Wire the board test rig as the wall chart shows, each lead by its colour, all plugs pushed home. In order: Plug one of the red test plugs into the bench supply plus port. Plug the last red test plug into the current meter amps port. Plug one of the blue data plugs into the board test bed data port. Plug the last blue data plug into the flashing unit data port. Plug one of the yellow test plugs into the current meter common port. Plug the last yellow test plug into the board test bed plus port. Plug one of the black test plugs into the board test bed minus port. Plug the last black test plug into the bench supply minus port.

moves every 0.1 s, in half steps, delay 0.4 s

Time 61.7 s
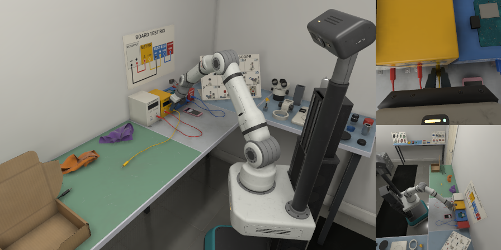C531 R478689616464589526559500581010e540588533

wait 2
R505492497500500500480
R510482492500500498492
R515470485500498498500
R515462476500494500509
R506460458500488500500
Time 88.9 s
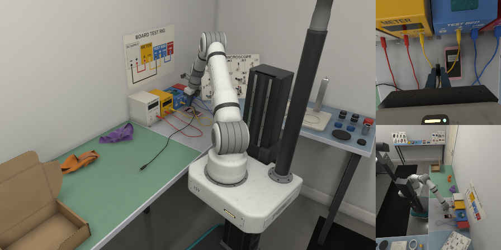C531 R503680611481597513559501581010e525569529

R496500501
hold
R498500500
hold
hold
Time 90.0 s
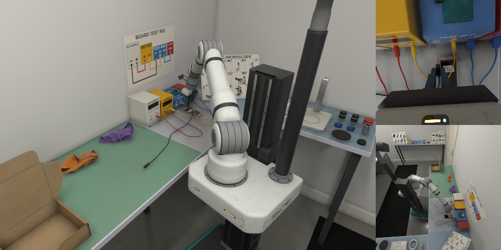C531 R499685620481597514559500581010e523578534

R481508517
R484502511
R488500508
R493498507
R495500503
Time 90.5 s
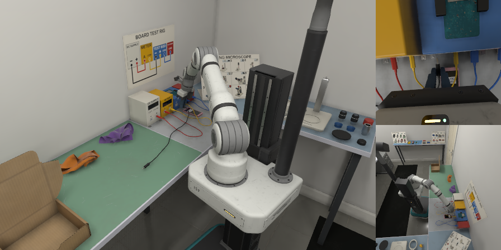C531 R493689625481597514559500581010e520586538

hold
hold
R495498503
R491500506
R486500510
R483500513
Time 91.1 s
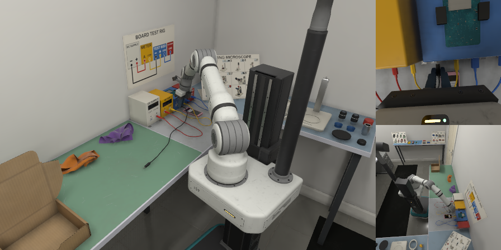C531 R490690627481597514559500581010e518589539

R484500511
R481500513
hold
hold
R495500503
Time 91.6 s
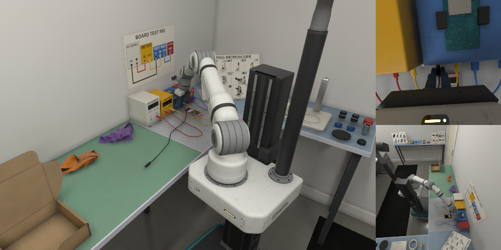C531 R489689628482597513559500581010e517591539

R502500498
R503500496
hold
hold
R502498498500498500517
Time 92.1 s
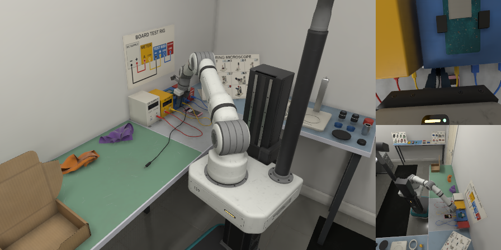C531 R488689629482597513559500581010e517592540

R500498498
hold
R500500500
hold
R500500500
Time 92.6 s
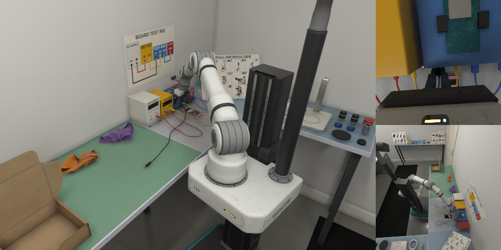C531 R488690629481597514559500581012e517591539

hold
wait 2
R505492497500502500480
R510484492500502500491
R515472485500500500500
R516464479500496500508
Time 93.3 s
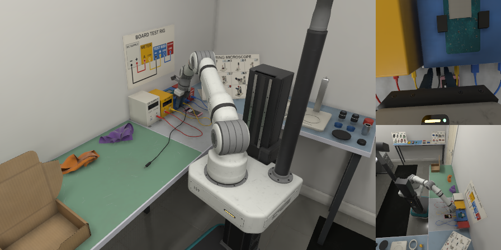C531 R488689629481597514559500581027e517591539

R511460461500490500500
R501464439500482502504
R487476416502472502500
R476488398501462504500
R469498384501456504500
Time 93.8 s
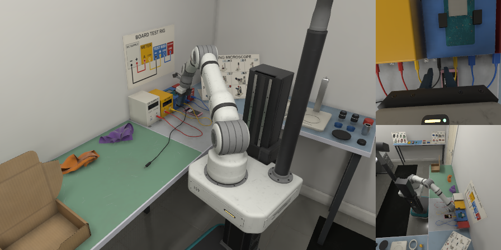C531 R491683625481597514558500582029e519584537

R464500379501454506500
R462500377501454506500
R464500377499454506500
R464502377499454506500
R464502377499454506500
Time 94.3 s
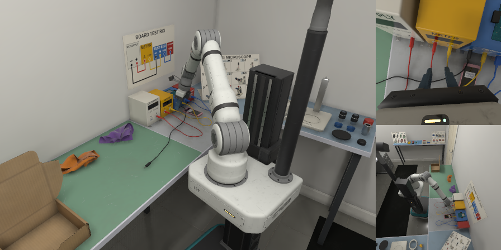C531 R487679602475596510533500594031e519566525

R464502375497454506500
R464500375497454506500
R464502377497454506500
R464502377497452506500
R464500375495452505500
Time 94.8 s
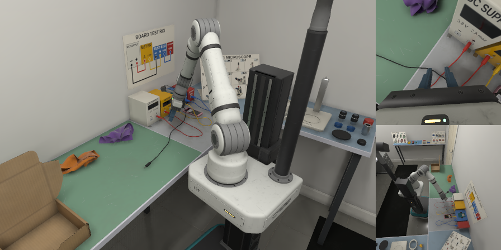C531 R477680566467594496487499599031e516554513

R464500375495454505500
R466502376495454505500
R468506378495454505500
R468512386495458505500
R471520397495462503500
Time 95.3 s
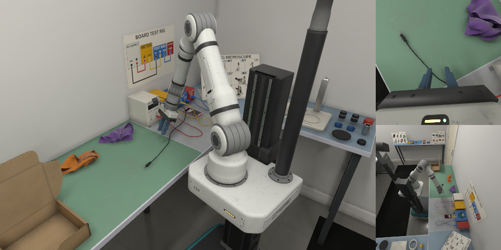C531 R467680533468593480447500585031e510547502

R477526418496470501500
R482528442496480501500
R488524467498490502500
R494518487
R499508496
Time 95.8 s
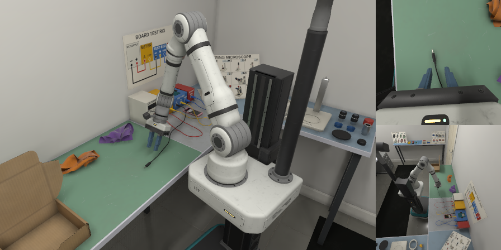C531 R460683502475591466419500558031e500546493

R500502500
hold
hold
R497512495500496500495
R494526491500492500491
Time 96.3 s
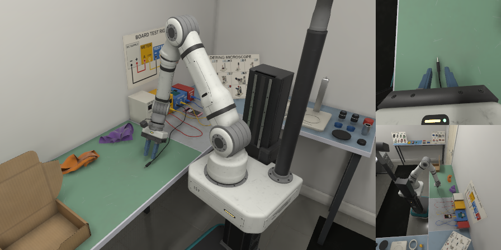C531 R458688496477590463415500553031e494549494

R492536490500492500500
R495536493500492500500
R496526497
R498518500
hold
hold
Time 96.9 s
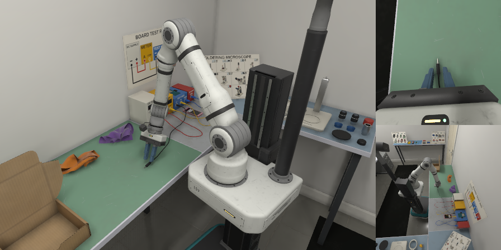C531 R457692495478590462413500550022e490552496

R500500500500500500478
hold
hold
hold
hold
hold
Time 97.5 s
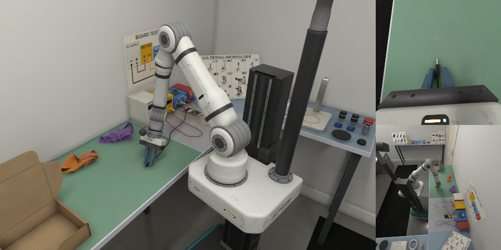C531 R456697494479590461412500547022e487555498

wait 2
R500494500
R502484502500502500500
R502470511500510500500
R502458523500518500500
R503448539500530500500
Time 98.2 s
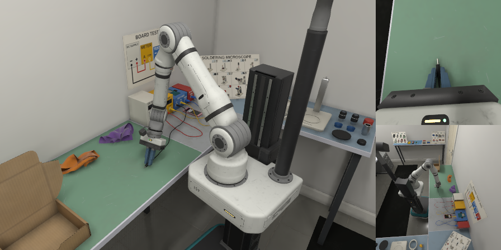C531 R456697494479590461412500547010e487555498

R504446556500542500500
R507456571500550500500
R509468583500556500500
R509482591500560500500
R511490596500560500500
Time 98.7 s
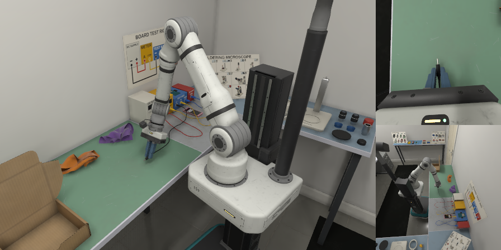C531 R456688499475590465419500559010e495549495

R512498598502560500500
R514500598502560500500
R514500598500560500500
R514500598500560500500
R516500599502560498500
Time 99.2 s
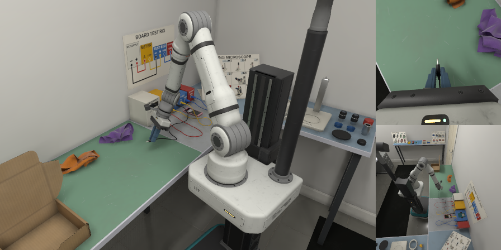C531 R459680521460590481459501591010e505545497

R516500597502558498500
R514500596502558500500
R513504592502554500500
R503510580500544500500
R494518566500534500500
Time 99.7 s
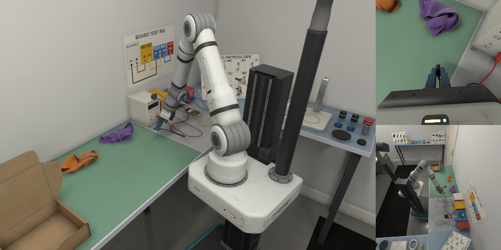C531 R463681548457590505514501599010e509548503

R484524550502522498500
R480526533502510498500
R482520519
R488514510
R493506505
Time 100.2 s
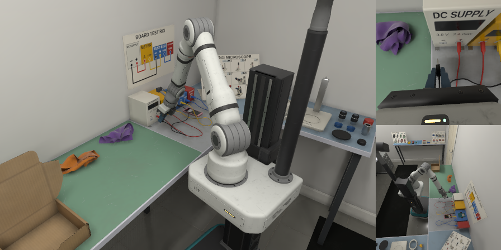C531 R464683571463590523555501583010e508554510

hold
hold
hold
R497502504
R493502507
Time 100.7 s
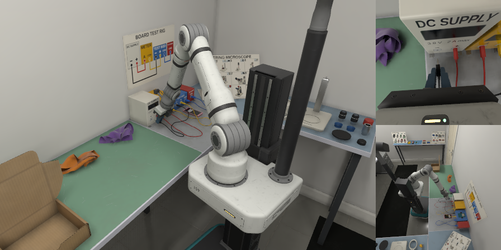C531 R460688576465590526559500581010e505559514

R488504512
R485502514
R486502512
R488500512500502502500
R490500508
R493500505500500500500
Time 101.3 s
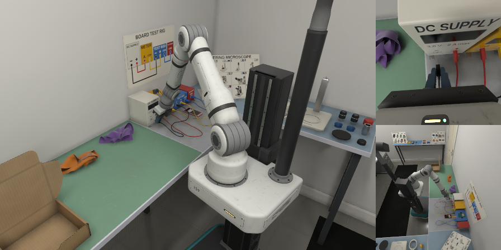C531 R459688577465590526559500581010e504560515

R495498503
hold
hold
R495498503
R491498506
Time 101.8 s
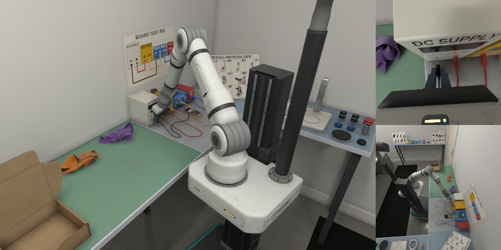C531 R456689580465590526559500581010e502562516

R484498511
R481498515
R483498513
R486498512
hold
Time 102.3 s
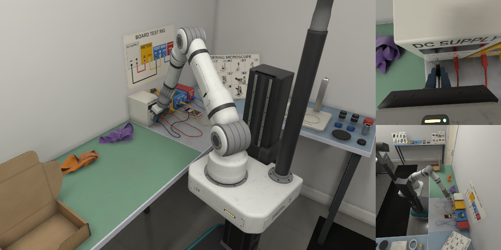C531 R456689580465590525559500581010e502562516

hold
hold
R493498505
hold
hold
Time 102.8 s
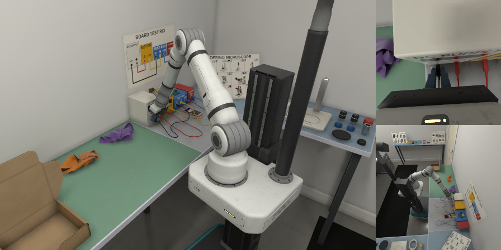C531 R453689582465590525559500581010e501563517

R491498506
R488498510
hold
hold
R495498503
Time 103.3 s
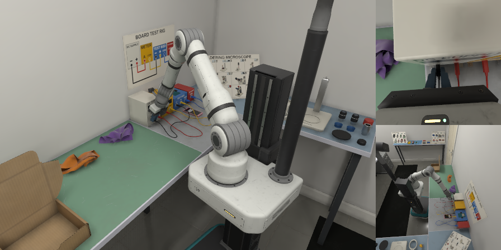C531 R453689582465590525559500581010e501564517

R502498498
R505498497
hold
hold
R502498498500500500517
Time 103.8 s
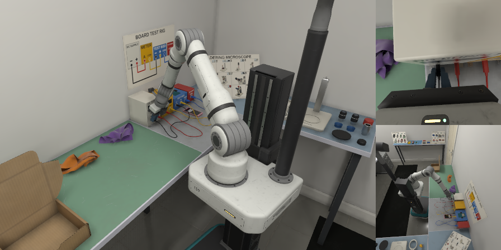C531 R453689582465590525559500581010e501564517

hold
R500498500
hold
hold
hold
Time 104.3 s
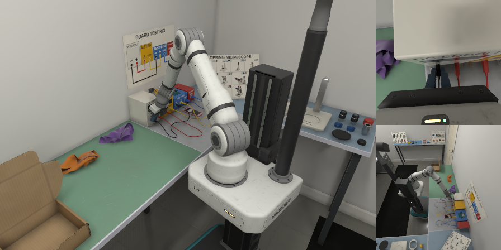C531 R453689582464590526559500581011e501563516

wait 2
R505494497
R507484493500500500504
R512472490
R519462485500500500512
R528450481
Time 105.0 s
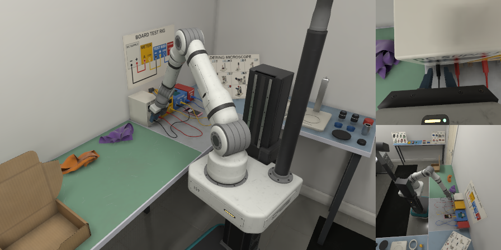C531 R453689582465590526559500581027e501563516

R535442474500500500524
R540440469502500502500
R543440467502500502536
R547442466502500502500
R545444466502500502534
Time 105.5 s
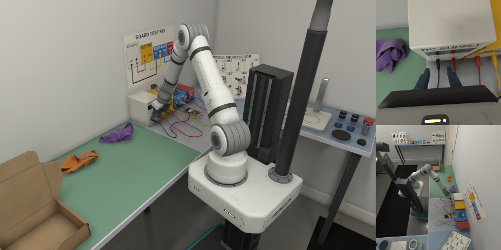C531 R456682580465590526559500581043e505556511

R540450469502500502500
R533458474502500502522
R524470482
R516482491
R507492495500500500500
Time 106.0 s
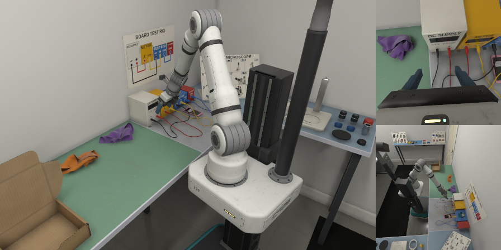C531 R469665570462588528559500581088e515543498

hold
hold
hold
hold
hold
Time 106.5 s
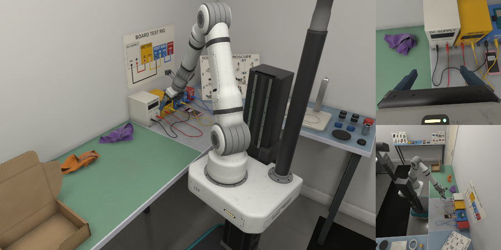C531 R475657566461588528559500581110e521538491

hold
hold
hold
hold
hold
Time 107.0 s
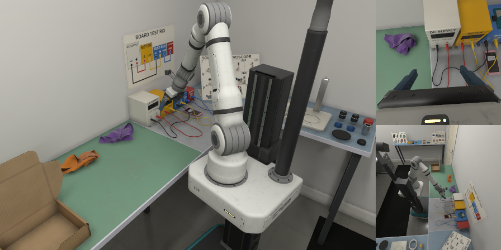C531 R475657566461588529559500581110e521538491

hold
hold
hold
hold
hold
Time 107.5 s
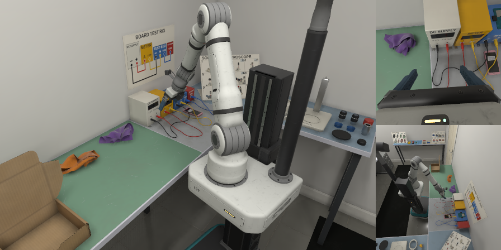C531 R475657566461588529559500581110e521538491

done
